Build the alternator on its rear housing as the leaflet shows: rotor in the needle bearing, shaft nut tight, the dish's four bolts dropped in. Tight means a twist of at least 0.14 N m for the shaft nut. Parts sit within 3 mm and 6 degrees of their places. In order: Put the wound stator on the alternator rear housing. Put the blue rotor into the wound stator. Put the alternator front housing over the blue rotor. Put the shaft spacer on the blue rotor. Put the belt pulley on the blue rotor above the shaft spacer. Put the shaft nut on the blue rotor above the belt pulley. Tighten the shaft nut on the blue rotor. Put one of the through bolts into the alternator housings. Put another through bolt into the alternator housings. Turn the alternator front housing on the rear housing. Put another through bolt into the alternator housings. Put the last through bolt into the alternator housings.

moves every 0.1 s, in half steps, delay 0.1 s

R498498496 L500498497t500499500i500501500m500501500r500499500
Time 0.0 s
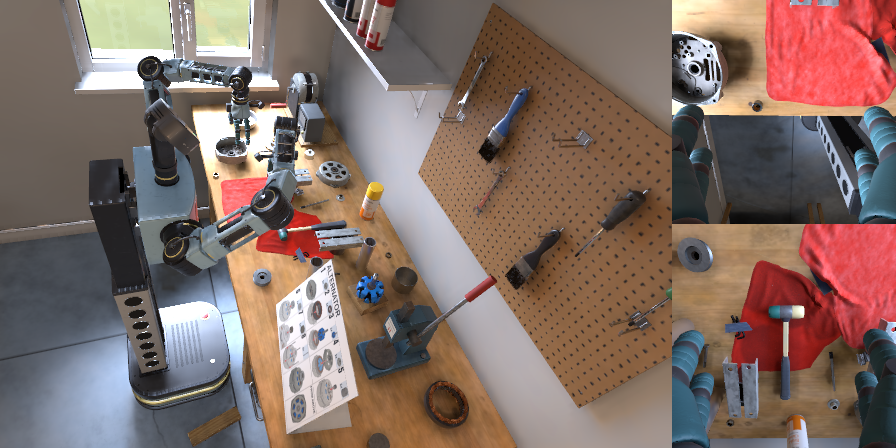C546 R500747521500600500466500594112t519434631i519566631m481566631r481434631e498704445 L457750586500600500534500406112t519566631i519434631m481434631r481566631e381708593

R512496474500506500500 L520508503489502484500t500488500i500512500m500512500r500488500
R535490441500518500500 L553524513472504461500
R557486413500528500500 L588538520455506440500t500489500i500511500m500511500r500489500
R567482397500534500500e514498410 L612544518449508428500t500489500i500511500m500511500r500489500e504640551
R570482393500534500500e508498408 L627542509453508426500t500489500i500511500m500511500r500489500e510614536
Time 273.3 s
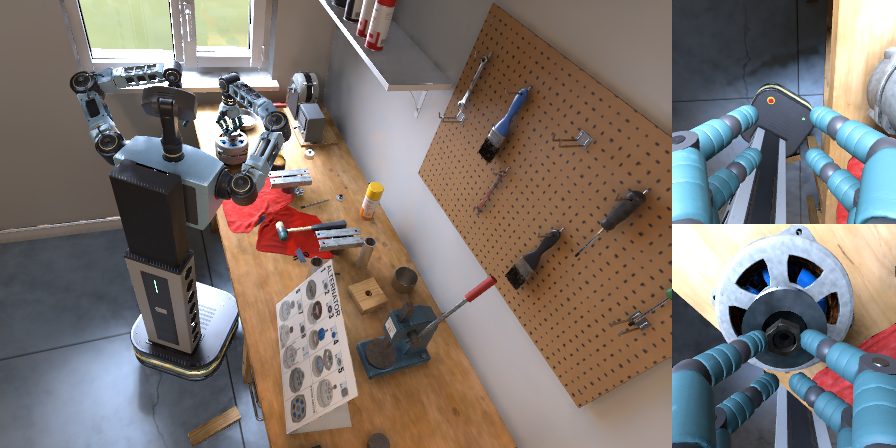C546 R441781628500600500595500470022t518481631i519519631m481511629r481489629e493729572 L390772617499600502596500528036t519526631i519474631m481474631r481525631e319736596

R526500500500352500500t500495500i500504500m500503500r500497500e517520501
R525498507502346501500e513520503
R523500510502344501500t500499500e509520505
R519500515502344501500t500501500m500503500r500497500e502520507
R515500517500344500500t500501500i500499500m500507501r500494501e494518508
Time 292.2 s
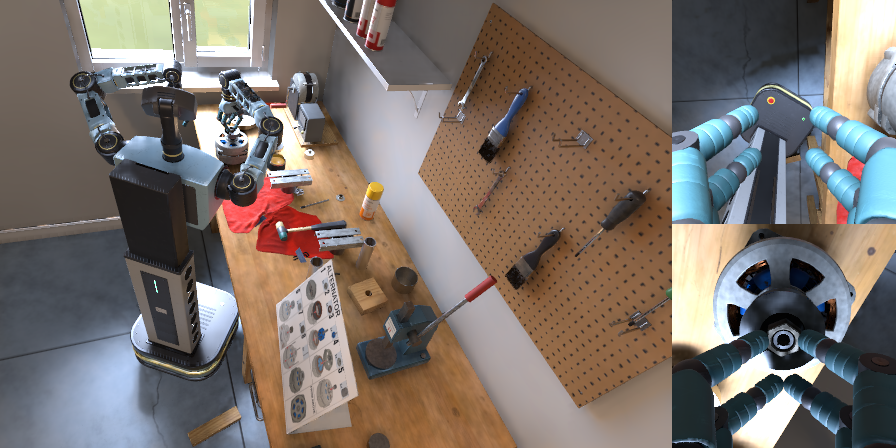C546 R439781636499600500420499440020t518482630i519518631m481508627r481491628e487740577 L390772617499600502596500528036t519526631i519474631m481474631r481525631e319736596

R524498501500656500500t500504499i500494498r500497501e510494497
R526498495500656500500m500503501e516494495
R525498491500656500500t500503499i500495498r500497500e519492492
R524498486500656500500i500496499m500503501r500497501e522492492
R522498482500656500500e522490492
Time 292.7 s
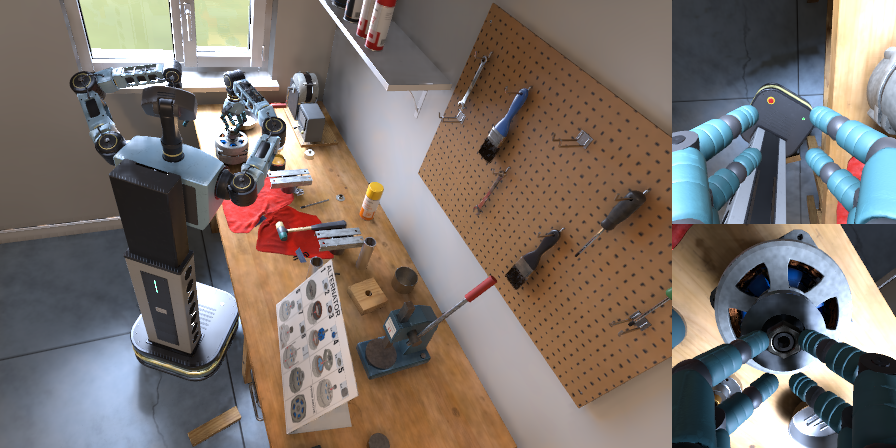C546 R444781637500600500410500544020t518482631i519518631m481512629r481487629e490739576 L390772617499600502596500528036t519526631i519474631m481474631r481525631e319736596

R517498478499656502500t501504499i500493498m500499500r500501500e522490492
R512498474499656502500t501505499i500492498m500498499r500503499e523492490
R506498472499656502500i499491498m500497499e520492490
R501498473500656500500t500505499e516488489
R496500472500656500500t500504499i499493498m500501500r500499500e512488491
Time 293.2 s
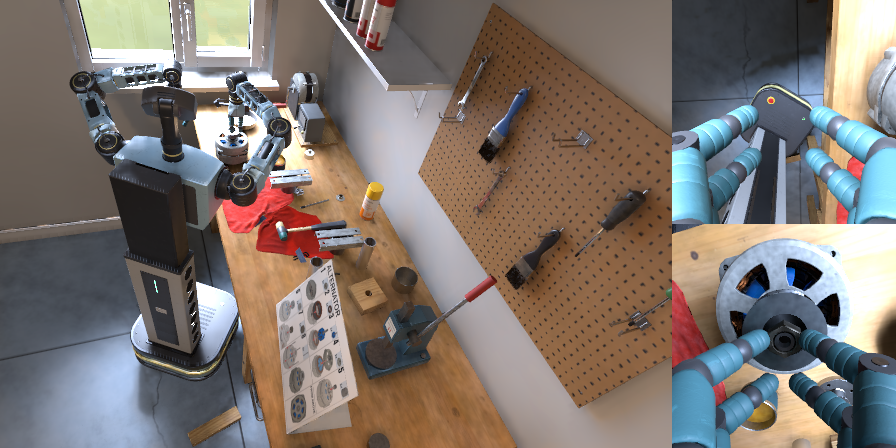C546 R447781633500600500499500600020t519482631i519518631m481511629r481488629e495737574 L390772617499600502596500528036t519526631i519474631m481474631r481525631e319736596

R492500474499656502500t500503499i499495498m500502501r500498501e506484492
R487498477499656502500t500502499i499496498m500504501r500496501e499484494
R482498481499656502500t500501500i499496499e492482497
R479498484498656499500i499497499m500503501r500497501e486482499
R477498490500656500500t500503499i499494498m500501500r500499500e482482501
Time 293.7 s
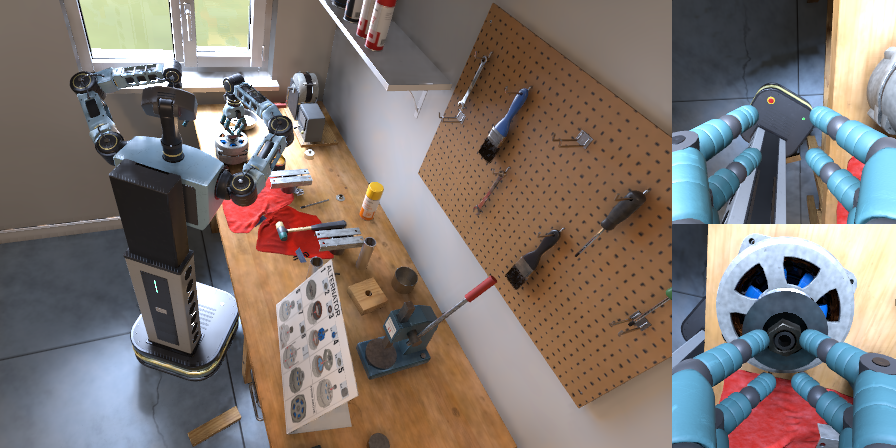C546 R444781629500600500589500545021t519482631i519519631m481514630r481485630e496733572 L390771617499600502596500528036t519526631i519474631m481474631r481525631e319736596

R476498494500656500500t500504499i499493498m500498500r500502500e478482503
R480498500500630500500r500502500e478486503
R488498499500582500500
Rt500503499i499494499
Rt500502499i499495499m500502500r500499500
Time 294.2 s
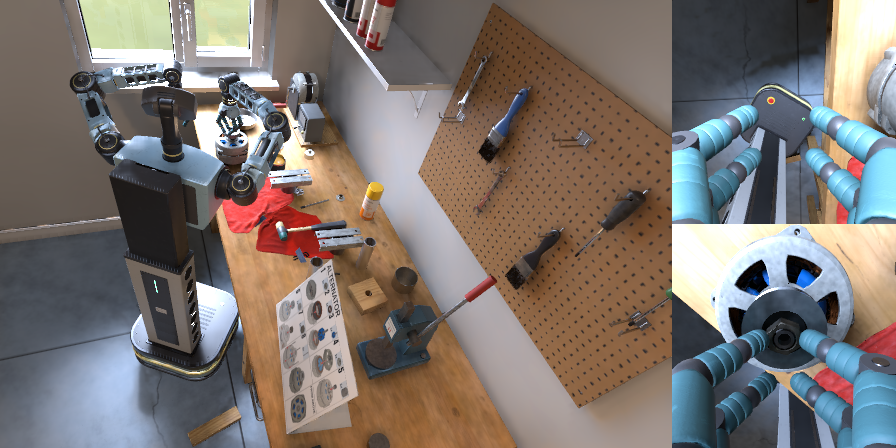C546 R440781628500600500591500459021t519482631i519519631m481512630r481486630e493730572 L390772618499600502596500528036t519526631i519474631m481474631r481525631e319736596

R501498496500504500500i499496499r500498500
Rt500502500i499497499m500503501r500497501
hold
R502500497500492500500i500496499m500499500r500501500
R509500495502450501500t500501500i500499500m500499500r500501500
